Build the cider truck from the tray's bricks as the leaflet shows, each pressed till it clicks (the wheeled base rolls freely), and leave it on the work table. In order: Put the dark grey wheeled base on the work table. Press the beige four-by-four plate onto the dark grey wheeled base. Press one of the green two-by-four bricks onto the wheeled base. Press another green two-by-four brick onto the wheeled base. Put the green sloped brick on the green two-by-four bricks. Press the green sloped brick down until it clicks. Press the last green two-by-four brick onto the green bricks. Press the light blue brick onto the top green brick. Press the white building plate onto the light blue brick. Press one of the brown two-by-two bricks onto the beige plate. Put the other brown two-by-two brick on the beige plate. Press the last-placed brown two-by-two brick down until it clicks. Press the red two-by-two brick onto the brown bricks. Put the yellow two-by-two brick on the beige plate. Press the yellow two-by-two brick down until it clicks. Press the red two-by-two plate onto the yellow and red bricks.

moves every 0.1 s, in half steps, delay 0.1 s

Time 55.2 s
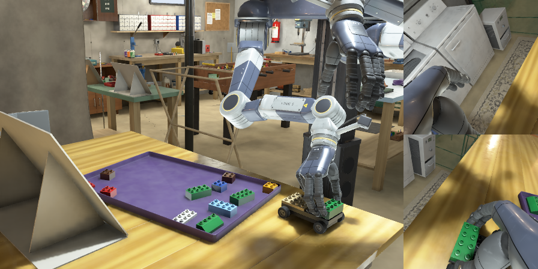C515 R574599459524593473426499433058t515510624i524583625m507584625r490542556l478542551e529564549 L562530429484599498481499598096t515512623i521394624m504394625r487393622l472396602e639505448

hold
hold
R501514504t502526496i499486499m499487499r500501500
R501524504t503531494i499483498m499485498
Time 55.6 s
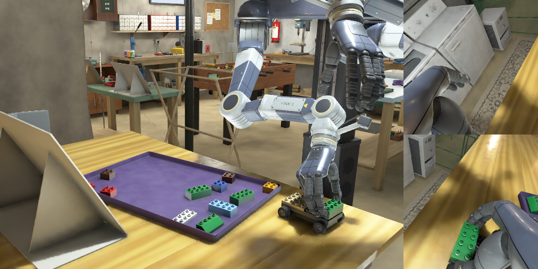C515 R574599459524593472426499433058t515510624i524583625m507583625r490542556l478542551e529565549 L562530429484599498481499598096t515512623i521394624m504394625r487393622l472396602e639505448

R501532504t502532493
R499538504m499484497e498500501
Rt501533493
R498532507
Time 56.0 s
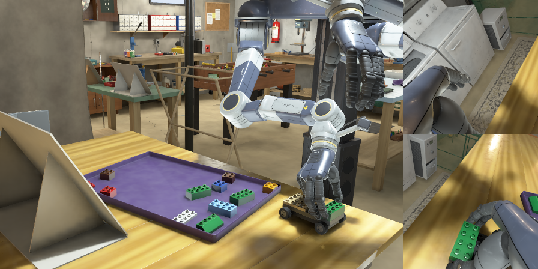C515 R575600459524593471426498432058t517510624i525583625m507583625r490543556l478542551e529564549 L562530429484599497481499598096t515512623i521394624m504394625r487393622l472396602e639505448

hold
hold
hold
hold
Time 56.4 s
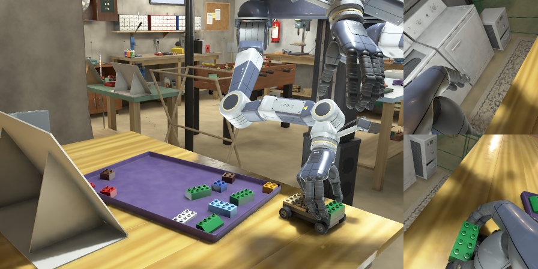C515 R575600458525592471427498432057t517510624i525583625m507583625r490543556l478542551e529564549 L562530429484599498481499598096t515512623i521394624m504394625r487393622l472396602e639505448

R498518507
R498506507
R499506504
hold
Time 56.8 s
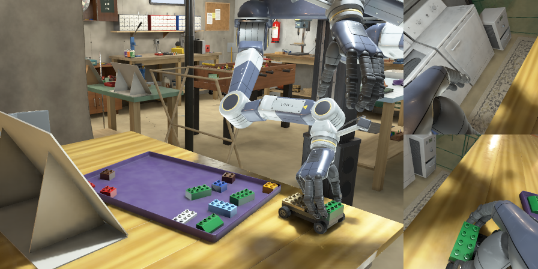C515 R575600459524593472426499432058t516510624i524583625m506583625r490543556l478542551e529564549 L562530428484599498481499598096t515512623i521394624m504394625r487393622l472396602e639505448

hold
R500508506500500500500
hold
hold
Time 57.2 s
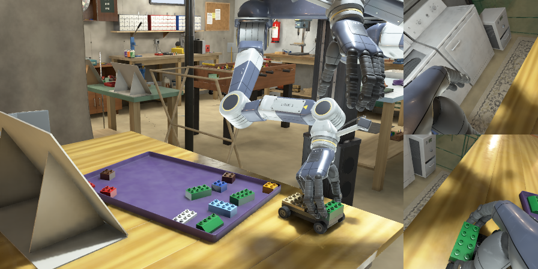C515 R574600459524593472426499432058t516510624i524583625m506583625r490543556l478542551e529565549 L562530429484599498481499598096t515512623i521394624m504394625r487393622l472396602e639505448

hold
R501504504t501525496i499487499m500488498
R501500504t500509500i500496500m500496500
Rt500499500i500501500m500501500
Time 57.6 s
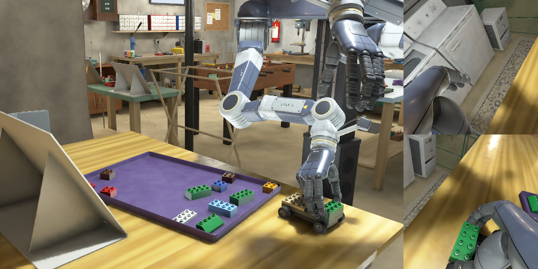C515 R574600459524593472426499433058t516510624i524583625m506584625r490543556l478542551e529564549 L562530429484599498481499598096t515512623i521394624m504394625r487393622l472396602e639505448

R501496504t500498500i500502500m500502500
R501480504t500497500i500503500m500503500
R499466503t500496500i500504500m500504500
R494468506t500493500i500507500m500507500r500498503l500499504
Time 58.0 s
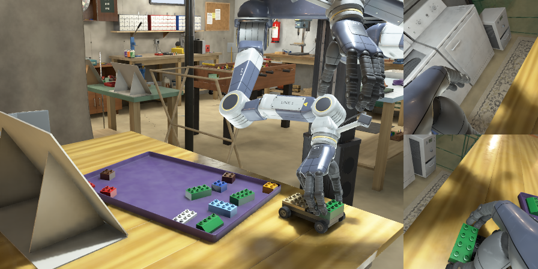C515 R574596459524593473426499432066t516506624i524587625m506587625r490543556l478542551e528564548 L562530429484599498481499598096t515512623i521394624m504394625r487393622l472396602e639505448

R485476511t500495500i499504500m500504500r500499503l500499503
R462486520503504501500t499498500r500498507l501498506
R443498531r500500504l500500503e465510522
R427504540503504503500r500500504l500500503e455516537
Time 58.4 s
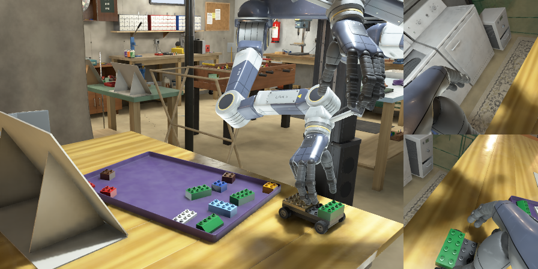C515 R567592463523593473425500434074t515502624i524591625m507591625r490541562l478540556e523565552 L562530429484599498481499598096t515512623i521394624m504394625r487393622l472396602e639505448

R418506545503506503500r500500502l500500502e456520546
R414506546503506503500r500500502
R414506546503506503500
R412504547503506503500r500500501l501500501
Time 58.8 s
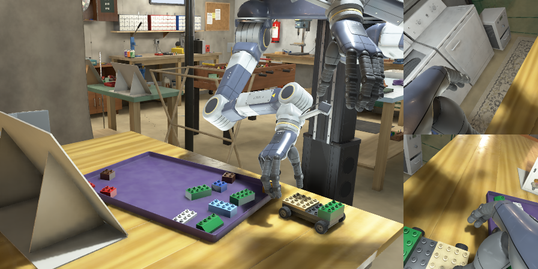C515 R547593473520595474422499437074t515502624i524591625m507591625r490541565l478540558e515571564 L562530429484599498481499598096t515512623i521394624m504394625r487393622l472396602e639505448

R412506547503506503500r500499501
R414506546505506503500e473512553
R414504546505506503500r500499501l500499501e477508552
R412506547503506503500e483510554
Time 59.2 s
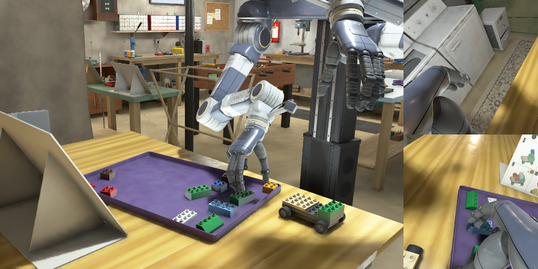C515 R528594482517596476419500441074t515502624i524591625m507591625r490540566l479539559e510575578 L562530429484599498481499598096t515512623i521394624m504394625r487393622l472396602e639505449

R414506546504506505500
R416504546503506503500
R417504543505504503500
R426506538503504503500
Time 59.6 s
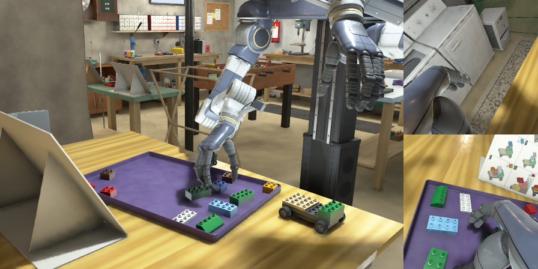C515 R509594492514597478417499444074t515502624i524591625m507591625r490540566l478539560e509578590 L562530429484599498481499598096t515512623i521394624m504394625r487393622l472396602e639505449

R439510532503504501500
R459516523503504501500e496498520
R476520516e498498513
R490516509e498500507
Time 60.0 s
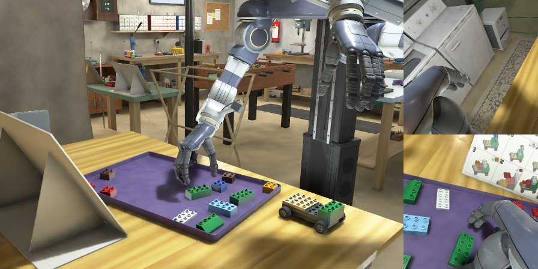C515 R499597497512597479416499446074t515502624i524591625m507591625r490540566l478539560e510579596 L562530429484599498481499598096t515512623i521394624m504394625r487393622l472396602e639505449

Re496500499
hold
R501500502
R499502503
R499514503
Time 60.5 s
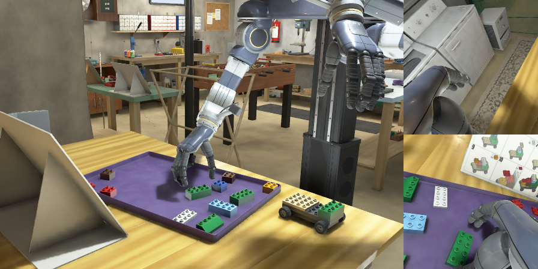C515 R498598497512597479416499446074t515502624i524591625m507591625r490540566l478539560e510579596 L562530429484599498481499598096t515512623i521394624m504394625r487393622l472396602e639505449

R500528500
R502532499
R501532502
R501526504
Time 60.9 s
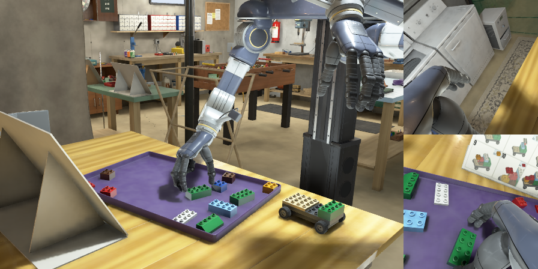C515 R498603497512597479416499446074t515502624i524591625m507591625r490540566l478539560e513580597 L562530429484599498481499598096t515512623i521394624m504394625r487393622l472396602e639505449

R501520504
R499512504498500501500
hold
hold
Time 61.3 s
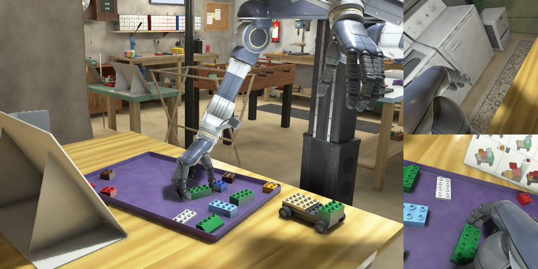C515 R498607497512597479416499446074t515502624i524591625m507591625r490540566l478539560e515581599 L562530429484599498481499598096t515512623i521394624m504394625r487393622l472396602e639505449

R501502502
Rt500505500i500495500m500496500
Rt500506500m500495500
Ri500495500m500495500
R501502504t500505500i500495500m500495500
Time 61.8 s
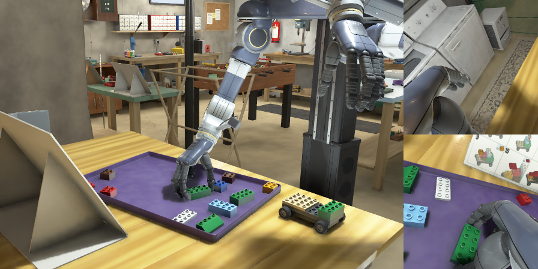C515 R498607497512597479416499446065t515507624i524586625m507587625r490540566l478539560e515581598 L562530429484599498481499598096t515512623i521394624m504394625r487393622l472396602e639505449

Rt500505500i500495500m500495500
Rt500500501i500499500m500495500
Rt500504500i500498500m500499500
Rt501513499i500495500m500496499r500501498l501501498
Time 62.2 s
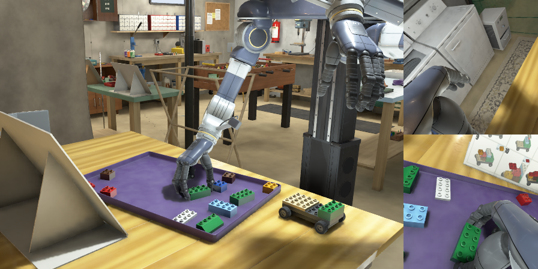C515 R498607497512597479416498446061t515507625i524584625m507583626r490540566l478539560e515581599 L562530429484599498481499598096t515512623i521394624m504394625r487393622l472396602e639505449

Rt501522497i499491499m500492498r500500497
Rt501523497i499489499m499490498l501500497
R501500502t501523497i499487499m499488498r500500497l501500497
R501488502r500500497
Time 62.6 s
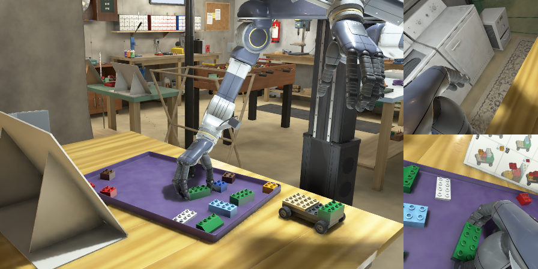C515 R498607497512597479416499446058t515510624i523584625m506584625r490540563l479539557e515581598 L562530429484599498481499598096t515512623i521394624m504394625r487393622l472396602e639505449

R501474504m500488498r500500497l500500498
R504468501r500500497l500500498
R514468498500498500500
R532476488r500501497l500501498
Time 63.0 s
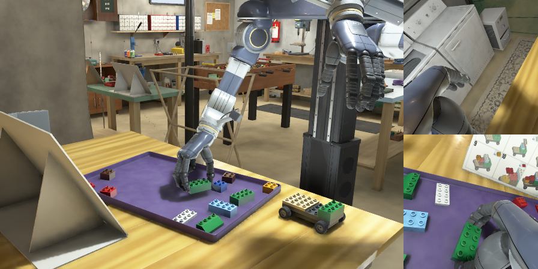C515 R500600496512597479416499445058t515510624i524583625m506583625r490540559l479539554e512580596 L562530429484599498481499598096t515512623i521394624m504394625r487393622l472396602e639505449

R550486480500496500500e478484465
R571490471500494500500
R583488465500494500500r500501498l500501498
R590488461500494500500
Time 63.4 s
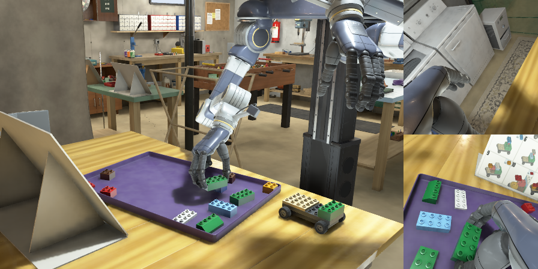C515 R514597489513597479418499442058t515510624i524583625m506583625r490541557l478541552e510577587 L562530429484599498481499598096t515512623i521394624m504394625r487393622l472396602e639505449

R590488461500494500500
R589488463500492500500r499502499l500501500e500474427
R589486463498492501500e505472425
R589488463497494499500e516472426
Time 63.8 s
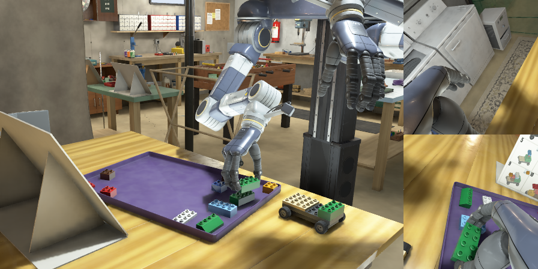C515 R534594480513597480422498438058t515510624i524583625m506583625r490543556l478542551e510573571 L562530429484599498481499598096t515512623i521394624m504394625r487393622l472396602e639505449

R589488463499494498500
R588486461500494500500
R588488461500494500500
R583492465499494498500
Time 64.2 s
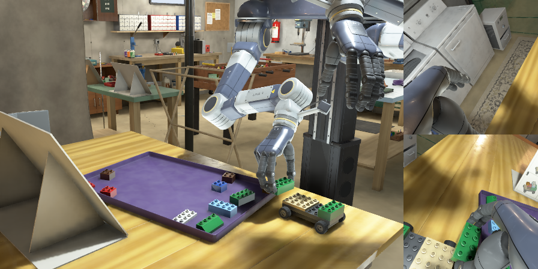C515 R554591471515597481424499435058t515510624i524583625m506583625r490543556l478542551e518567556 L562530429484599498481499598096t515512623i521394624m504394625r487393622l472396602e639505448

R573496471497494499500
R553510481498494501500
R534524489
R517528495e510492491
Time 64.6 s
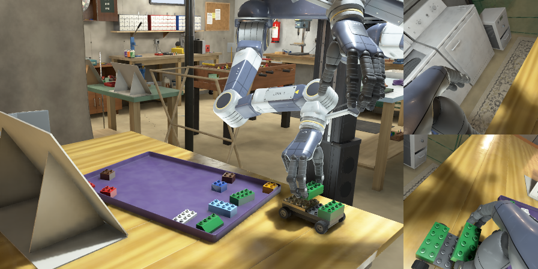C515 R566593466515597482427499432058t515510624i524583625m507583625r490543556l478542551e525564549 L562530429484599498481499598096t515512623i521394624m504394625r487393622l472396602e639505448

R506524500
R501514502
hold
R501502504
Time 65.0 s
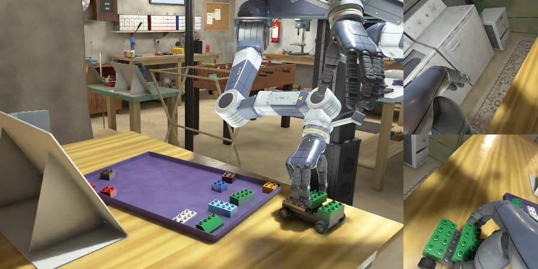C515 R567596465516597481427499432058t515510624i524583625m507583625r490543556l478542551e526563550 L562530429484599498481499598096t515512623i521394624m504394625r487393622l472396602e639505448

hold
hold
R506504500
R512506498
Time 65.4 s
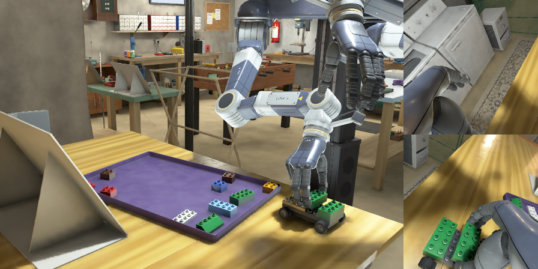C515 R568596465516597481427499432058t515510624i524583625m507583625r490543556l478542551e526564549 L562530429484599498481499598096t515512623i521394624m504394625r487393622l472396602e639505448

R512506498499498498500
R510506499
R506506500
R504506501
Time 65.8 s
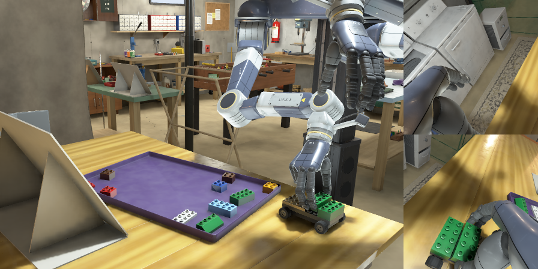C515 R570598464517597481427499431058t515510624i524583625m507583625r490543556l478542551e527563549 L562530429484599498481499598096t515512623i521394624m504394625r487393622l472396602e639505448

R503506501
R501506502
R501508504
R501510504
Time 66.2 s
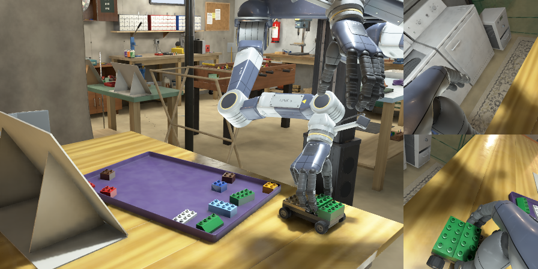C515 R570599464517597481427499431058t515510624i524583625m507583625r490543556l478542551e528564549 L562530429484599498481499598096t515512623i521394624m504394625r487393622l472396602e639505448

hold
R499506504
hold
hold
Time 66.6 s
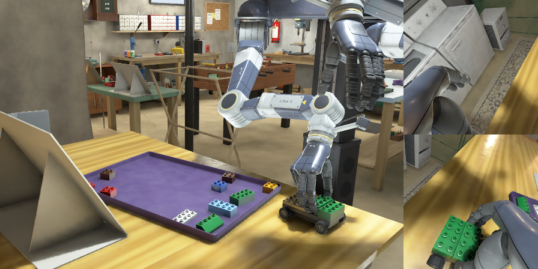C515 R570599464517597481427499431058t515510624i524583625m507583625r490543556l478542551e528564549 L562530429484599498481499598096t515512623i521394624m504394625r487393622l472396602e639505448

hold
R501516502t502527496i499486499m499487498
R501524502501500497500t502532494i499483498m499484497
R497532505t502533493
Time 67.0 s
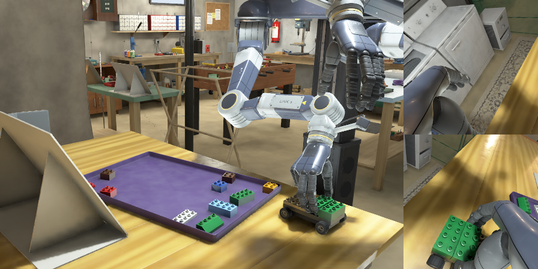C515 R571599463517596480427499431058t515510624i524583625m507583625r490543556l478542551e528564549 L562530429484599498481499598096t515512623i521394624m504394625r487393622l472396602e639505448

R498540507
hold
hold
R499514504
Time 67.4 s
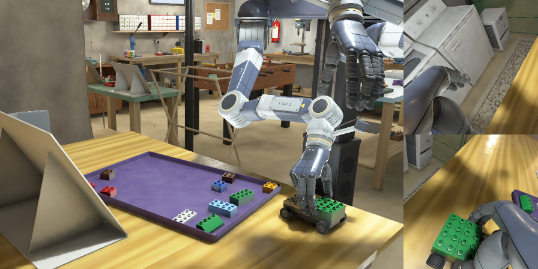C515 R571601463518596480428499431058t516510624i524583625m506583625r490543556l478542551e528565550 L562530429484599498481499598096t515512623i521394624m504394625r487393622l472396602e639505448

R498506507
R500504506
hold
hold
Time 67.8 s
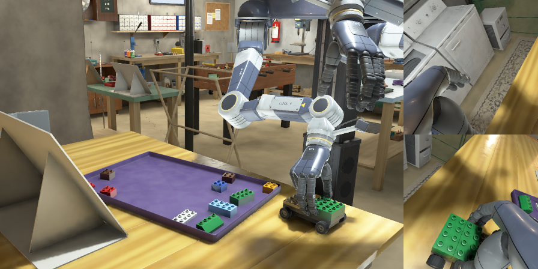C515 R570601464518597481427500431058t516510624i524583625m506583625r490543556l478542551e528565550 L562530429484599498481499598096t515512623i521394624m504394625r487393622l472396602e639505448

R501504504t501517499i499492500m500492499
R501500504t501500500i500499500m500499500
Rt500498500i500501500m500501500
R501496504t500498500i500503500m500503500
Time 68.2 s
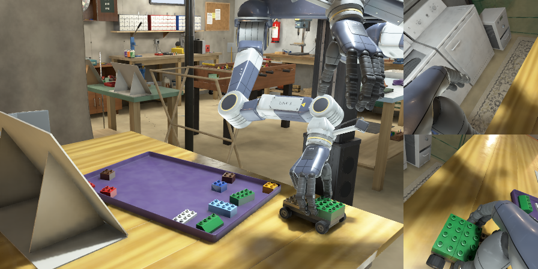C515 R570601464517597481427500431061t516508624i524584625m506584625r490543556l478542551e528564550 L562530429484599498481499598096t515512623i521394624m504394625r487393622l472396602e639505448

R501484504t500497500i500504500m500504500
R499472503t500492500i500508500m500508500r500499502l500499501
R494466502t500494500i500505500m500506500r501497503l501498505
R488468502t500497500m500503500r500499505l500499503e489482485
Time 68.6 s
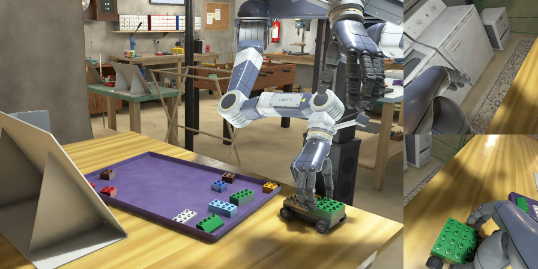C515 R570595464518597481427500431075t516501624i524591625m506591625r490542558l478541553e527563549 L562530429484599498481499598096t515512623i521394624m504394625r487393622l472396602e639505448

R474474498r500499503l501498505
R459480496t500501500r500501505l501499504
R451484497r500499505
R451486497
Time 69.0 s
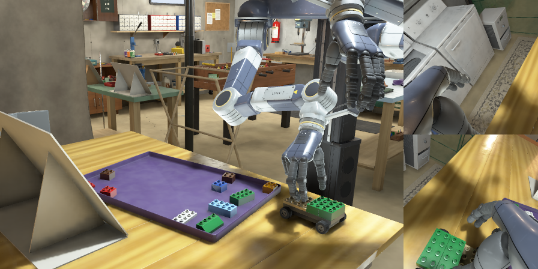C515 R562590463518597482427500431075t515502624i524591625m506591625r490541563l479539558e522562549 L562530429484599498481499598096t515512623i521394624m504394625r487393622l472396602e639505448

R470490499r500500502l500500501
Rr500500501l500500501
Rr500500501
R501502504
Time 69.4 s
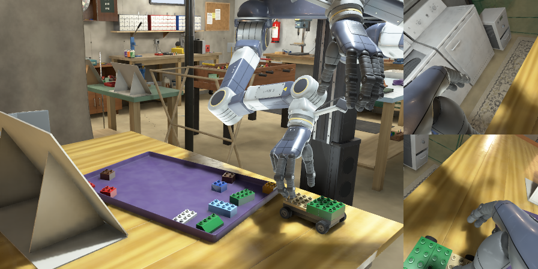C515 R558589462518597482427500431074t515502624i524591625m506591625r490540566l479539559e520562550 L562530429484599498481499598096t515512623i521394624m504394625r487393622l472396602e639505448

Ri499500500
Rt499499500i498502500m500494499
Rt499495500i496507500m499474491
Rt500490500i494512500m499460473
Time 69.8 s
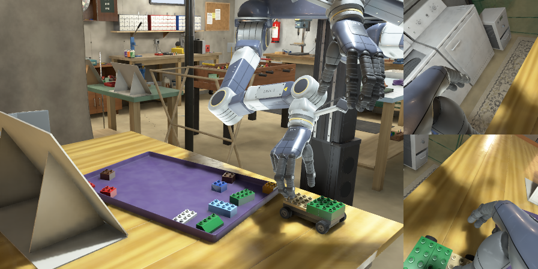C515 R558589462518597482427500431073t515500624i522594625m506582623r490540566l479539559e520562550 L562530429484599498481499598096t515512623i521394624m504394625r487393622l472396602e639505448

Rt500488499i493511499m500462457
Ri498506499m499478462
Rt500496499i498504499m501492477
Ri498502499
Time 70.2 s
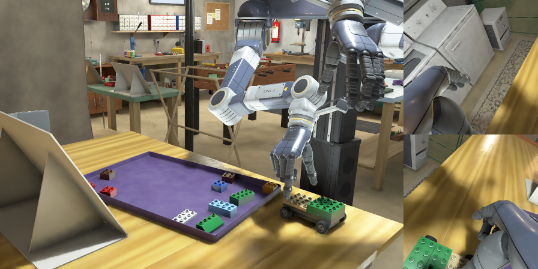C515 R558589462518597482427500431070t515489623i518604625m506544578r490540566l479539559e520562550 L562530429484599498481499598096t515512623i521394624m504394625r487393622l472396602e639505448

Rm500500496
R499502503t500503501i498496501m500500498
R492502501501492502500t500511501i499487501
R483504499503482503500t500511501i499483499
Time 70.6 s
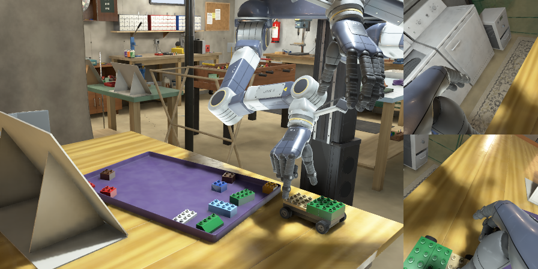C515 R557589462517597482429500430065t515492624i515600625m506544574r490540566l479539559e520562550 L562530429484599498481499598096t515512623i521394624m504394625r487393622l472396602e639505448

R474504498504474505500t500511500i500487495
R468506498504470505500t500509496i500487485
R463506497504466505500t500511490i501489485
R463506497504464505500t501512483i501490489e464488512
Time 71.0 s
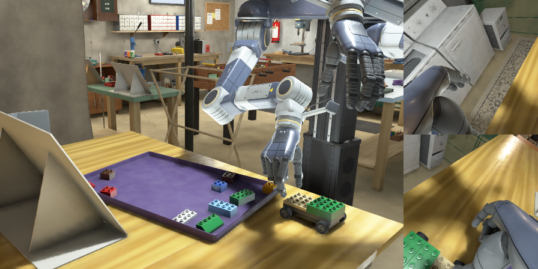C515 R550590461517598490446500416039t515507621i515579612m506544574r490540566l479539559e514562554 L562530429484599498481499598096t515512623i521394624m504394625r487393622l472396602e639505448

R463506497502464508500t501509486i502490496e463486510
R463506497502466508500t501511491i501491499
R463506497502466508500t501510497i501492500
R463506497501464508500t501511499i501495500
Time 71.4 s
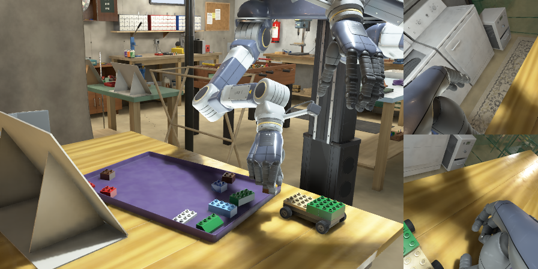C515 R542591460513599496471500404020t517521607i517568608m506544574r490540566l479539559e507560556 L562530429484599498481499598096t515512623i521394624m504394625r487393622l472396602e639505448

R463508497500464506500t501509500i501495500
R463506497500464506500
R463504497501464508500t499497499i500495498r500500499
R463506497499464509500t500497500i500499500r500500501
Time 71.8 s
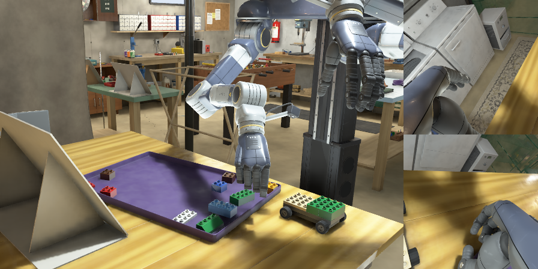C515 R533592459508600499499500400010t517529607i518563608m506544574r490540566l479539559e502557558 L562530429484599498481499598096t515512623i521394624m504394625r487393622l472396602e639505449

R464508499498464507500t500501500r500500501
R464506499498464507500
R464506499498464507500t500502499i500499499r500500499
R464508499498464507500t500501500i500501500
